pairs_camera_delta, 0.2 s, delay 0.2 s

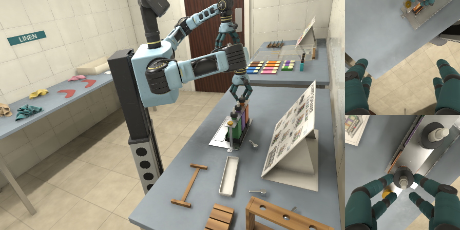R 370 -96 1176, 17 88 45, -98 18 2, 30, tips 19 -21 131, 19 25 131, -19 20 130, -19 -18 130. L 318 -393 1256, 17 87 46, -92 31 -25, 112, tips 19 66 131, 19 -67 131, -19 -66 131, -19 66 131. Base. Camera 686, -17 -87 -46

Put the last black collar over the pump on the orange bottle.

R: position x=+16 y=+3 z=-10 rotation rx=+10.2 ry=+54.1 rz=+27.8 grip=-17 thumb thumb_x=+0 thumb_y=+14 thumb_z=-5 index index_x=+0 index_y=-23 index_z=-8 middle middle_x=+0 middle_y=-17 middle_z=-6 ring ring_x=+0 ring_y=+17 ring_z=-6 | L: position x=+0 y=+0 z=+0 rotation rx=+0.1 ry=+0.0 rz=+0.0 grip=-1 thumb thumb_x=+0 thumb_y=+0 thumb_z=+0 index index_x=+0 index_y=+0 index_z=+0 middle middle_x=+0 middle_y=+0 middle_z=+0 ring ring_x=+0 ring_y=-1 ring_z=+0 | base forward=+0 left=+0 turn_left=+0.0
